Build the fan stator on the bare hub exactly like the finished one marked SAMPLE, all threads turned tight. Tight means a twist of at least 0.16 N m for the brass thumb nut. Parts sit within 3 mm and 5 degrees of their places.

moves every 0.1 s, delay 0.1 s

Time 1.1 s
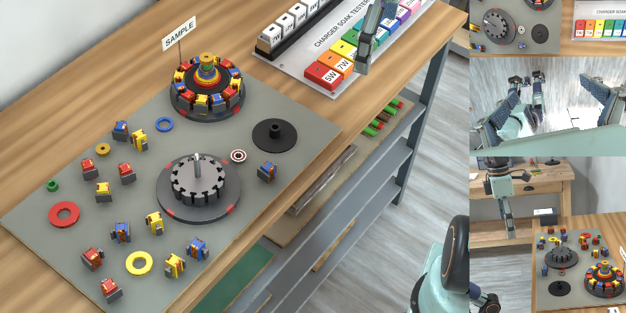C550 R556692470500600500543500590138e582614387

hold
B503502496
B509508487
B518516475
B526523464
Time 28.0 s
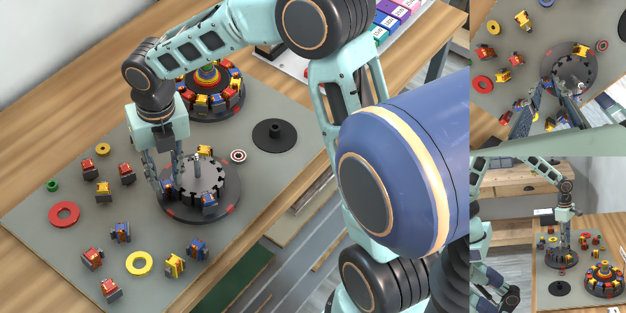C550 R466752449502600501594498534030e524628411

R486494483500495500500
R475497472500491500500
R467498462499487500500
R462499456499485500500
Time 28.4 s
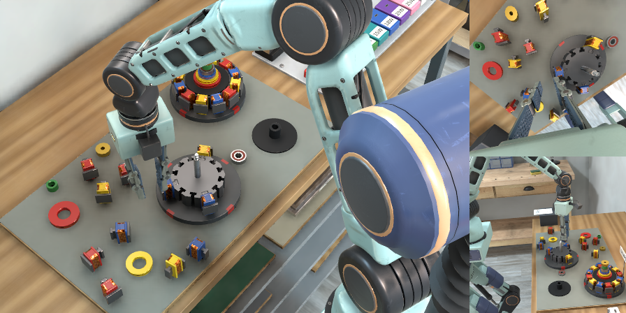C550 R458749439501600501590498544030e522627408

R461500456500485500500
R462499456500485501500
R467500460499487501500e482508498
R474502470499490501500
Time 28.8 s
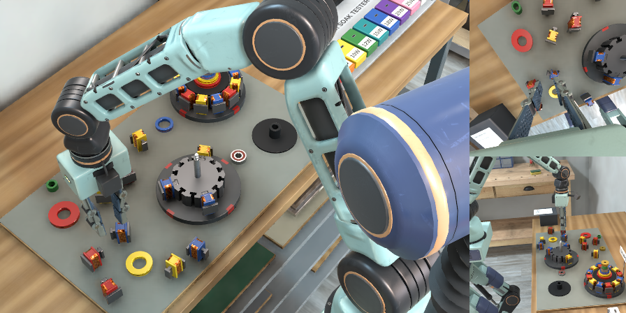C550 R442749420501600501578499563030e513629405

R482506480499493500500
R491508489
R497510497
R500507500500500501500
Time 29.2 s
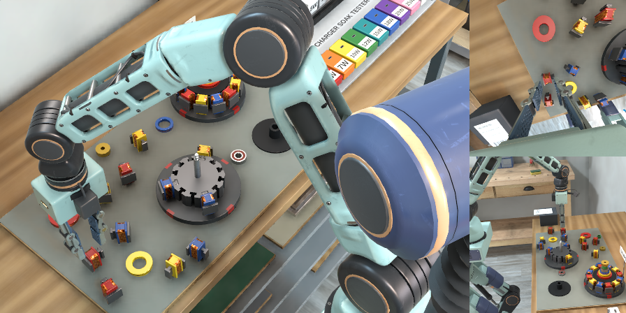C550 R435752412501600500572499569030e507632405

hold
hold
hold
hold
R500505501
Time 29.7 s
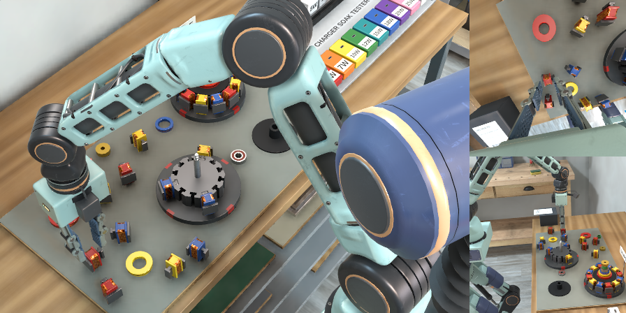C550 R435753413501600500572499569030e507633405

R500509501
R500511501
R500509500
R500506500
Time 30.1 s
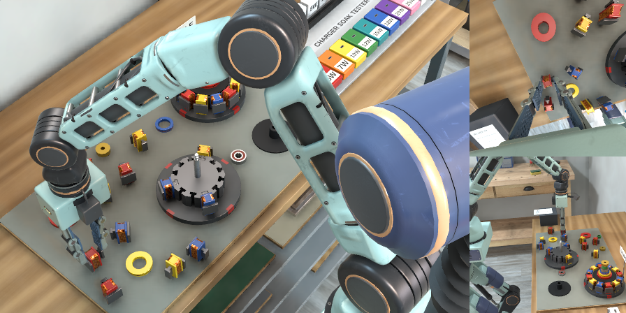C550 R435756413501600500572499569030e506634406

R500503500
hold
R500501500500500500470
hold
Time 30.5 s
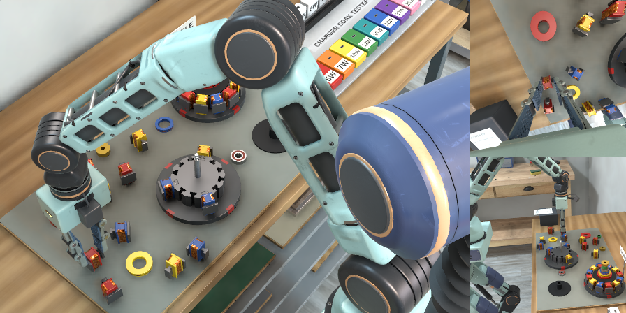C550 R435758413501600500572499569030e505634406

R500500500
hold
hold
hold
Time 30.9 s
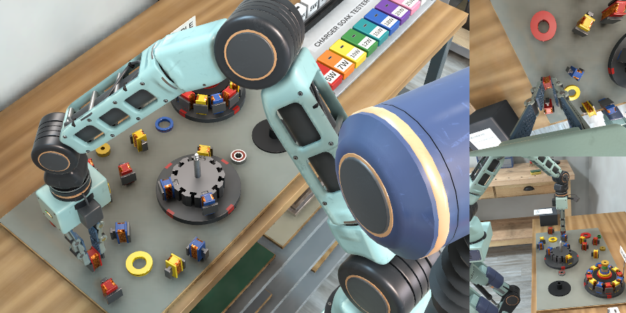C550 R435758413501600500572499569019e505635406

hold
hold
R502491502500502500500
R504481506500505500500
R511467516500513500500
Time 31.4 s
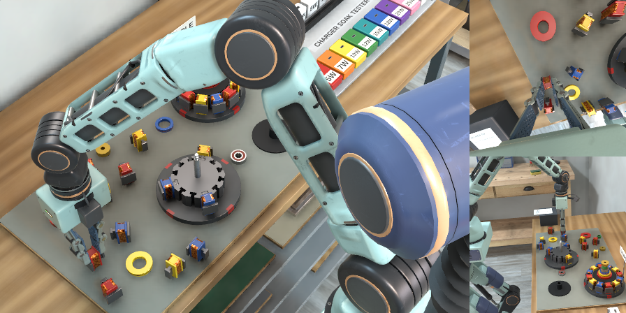C550 R436757413501600500573499569019e505634406

R518460527500522500500
R525469537499530500500
R529485543499536500500
R531496547500538499500
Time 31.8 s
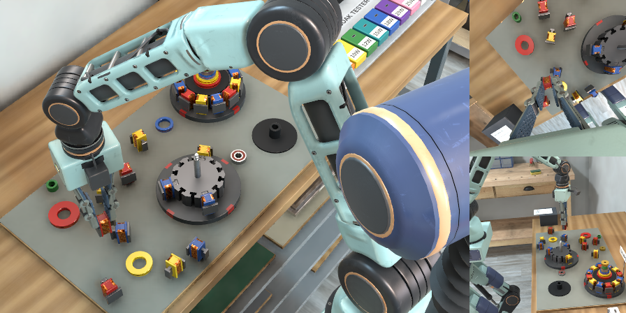C550 R443742424500600500590500544019e515627403

R531499547501538499500e511498507
R531500546501539499500
R532501547501539499500
R530501545500537500500
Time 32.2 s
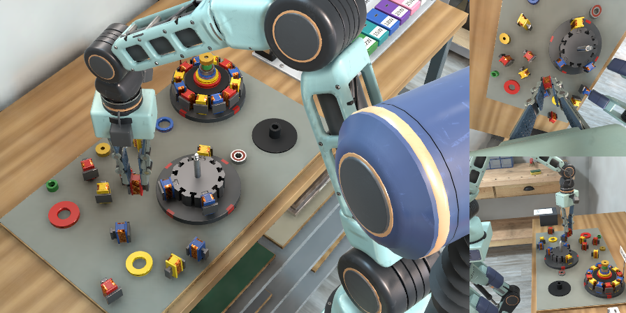C550 R456741444501600500599499487019e520626405

R527500541501533500500
R521502531501526500500
R513506520501517500500
R506509511501509499500
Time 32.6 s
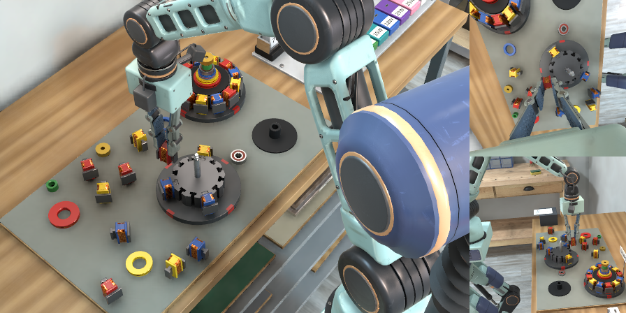C550 R468742461500600499581499442019e522627409

R502509503
R500506500
hold
R500500500
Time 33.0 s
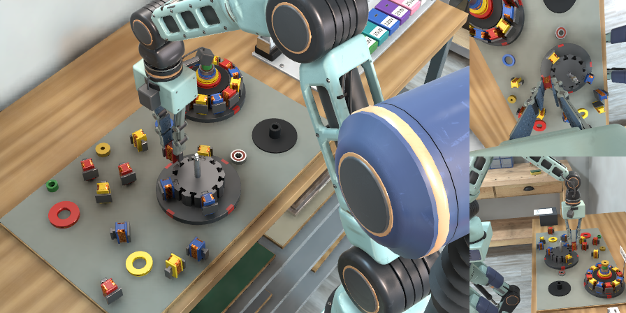C550 R469745464501600500576499435019e521628411

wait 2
R500501500499500500500
R500502500498500499500
R500503500498500499500
R500505499
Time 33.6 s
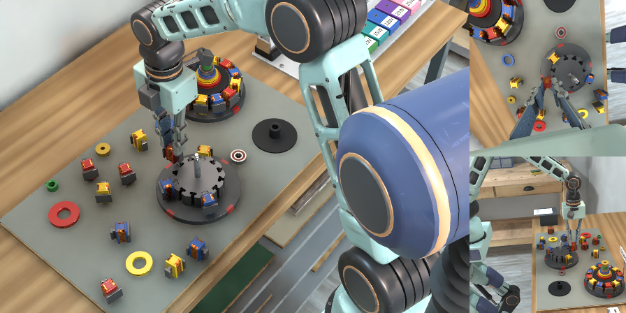C550 R469746464502600499576498435019e521629412

R500505500
R500505500
R500505500
R500506500
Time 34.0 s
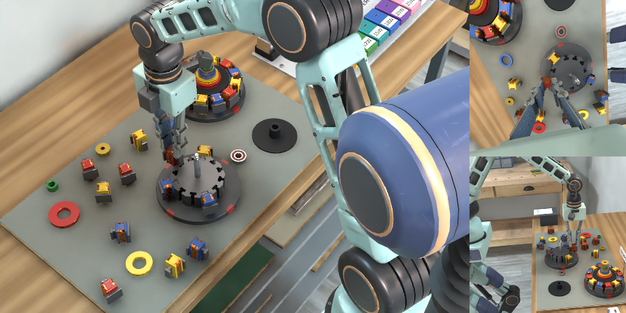C550 R469748464502600498576497435019e520630413

R500506500
R500505500
R500505500
R500506500
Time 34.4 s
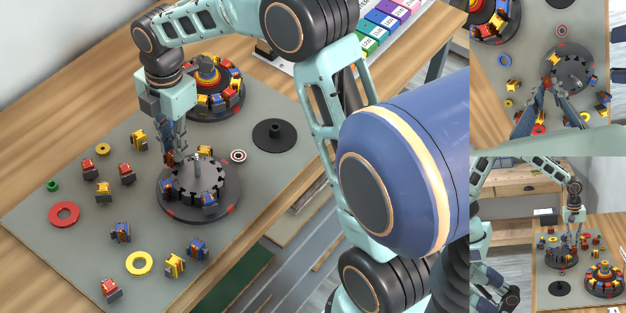C550 R469751464502600498576497435019e519631413

R500506500
R500505500
R500505500
R499505500
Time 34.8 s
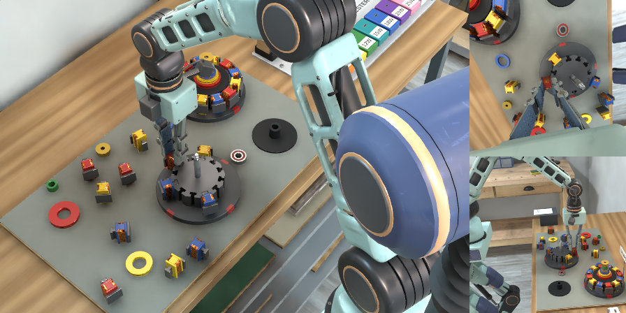C550 R469753464502600498576497435019e518632414

R499504499
hold
R500502500
hold
hold
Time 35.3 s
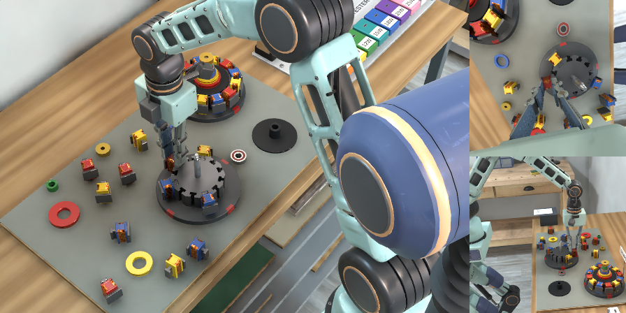C550 R469754464502600498576497435019e518632415

R500500500
hold
hold
hold
R500500500500500500511
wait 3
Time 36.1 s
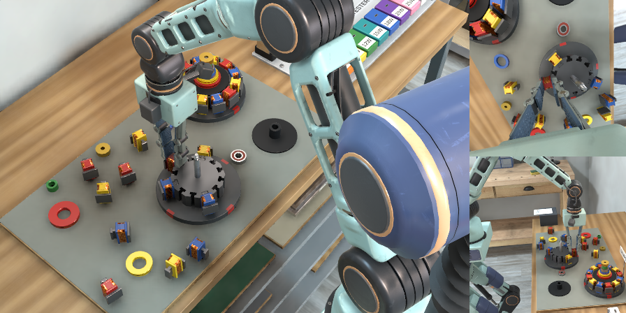C550 R469754464502600498576497435026e518632415

hold
hold
R499492500
R496484499500501500500
R486482497500506501500
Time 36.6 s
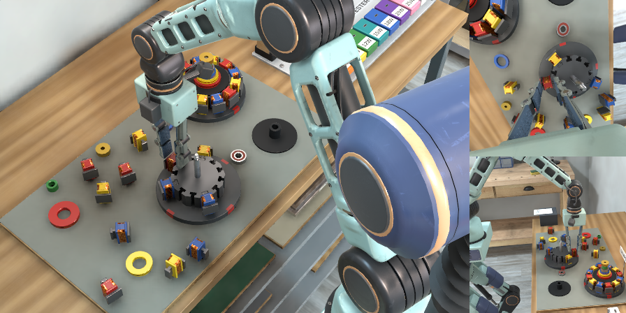C550 R469753464502600498576497435030e518632414

R475485496500513501500
R462491495501519500500
R455498494501522500500
R460508495501519501500
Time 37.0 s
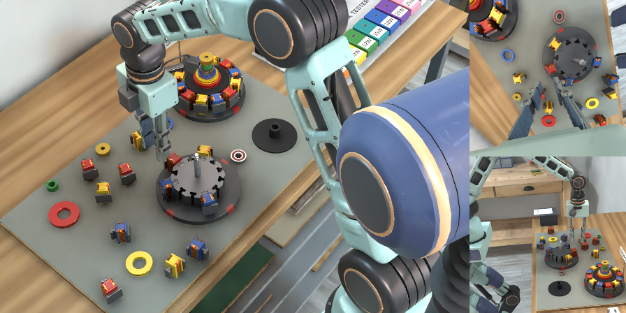C550 R459746462501600499564498423030e514632412

R471514496501515501500
R485515498500508501500
R494512499
R500506500
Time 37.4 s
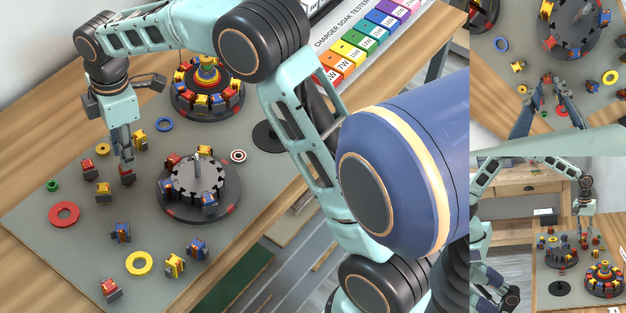C550 R446751460501600499545499411030e505638412

R500502500
hold
hold
hold
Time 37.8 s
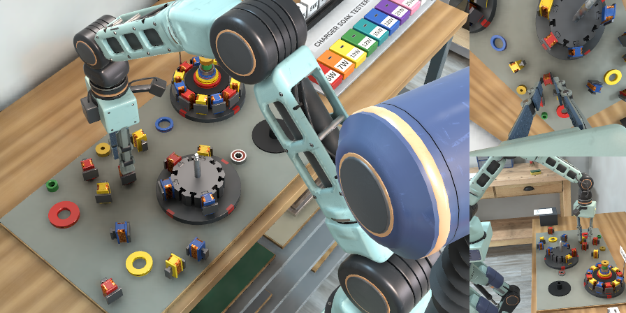C550 R446753460500600499545499411030e504638413

R501505500501500500500
R501509500
R501510500
R500509500
